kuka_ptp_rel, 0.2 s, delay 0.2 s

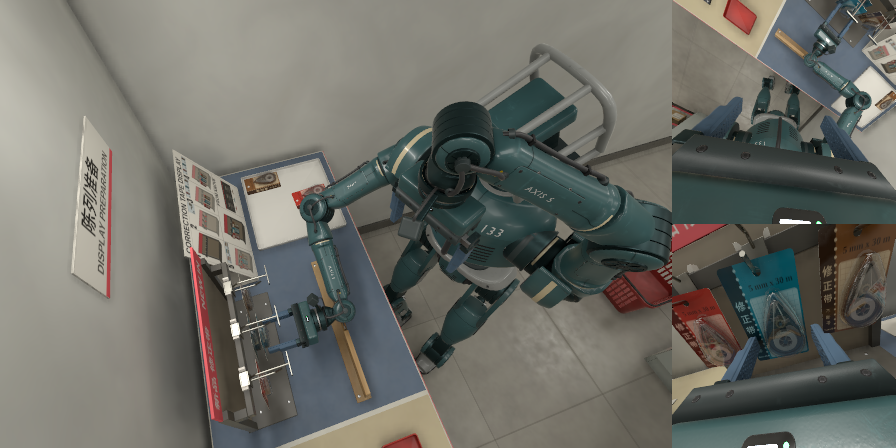R joints 59 26 -96 89 -29 -91 115, 606 -168 146, 93 -37 1, -36 -93 -11, 72. L joints 158 2 -119 54 158 -115 49, 351 28 623, 0 0 -100, 0 -100 0, 110. Torso joints 445. Base. Camera 639 166 1106, -34 -43 -84, -77 64 -1

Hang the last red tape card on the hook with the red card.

R: PTP_REL {A1 0.77, A2 5.07, A3 0.42, A4 9.06, A5 5.55, A6 -0.91, A7 -2.45}
L: PTP_REL {A1 -0.01, A2 -0.10, A3 0.01, A4 -0.19, A5 0.01, A6 -0.10, A7 -0.02}
